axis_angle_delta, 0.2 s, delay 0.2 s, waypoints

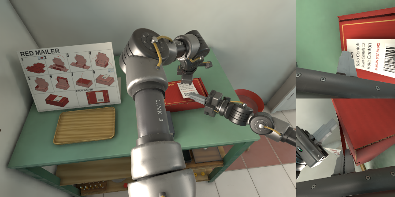R 613 239 82, 38 92 -12, -16 -6 -99, 0. L 706 283 88, 37 3 -93, -93 -6 -37, 0. Base. Camera 82 291 706, 60 18 -78, 24 -97 -4

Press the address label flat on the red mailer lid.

right position: 0.0 0.0 0.0; rotation: -0.37 0.13 -0.92 0.2; gripper: 0.0
left position: 0.0 0.0 -0.9; rotation: -0.24 -0.65 0.72 0.2; gripper: 0.4
base: -0.1 0.0 0.1
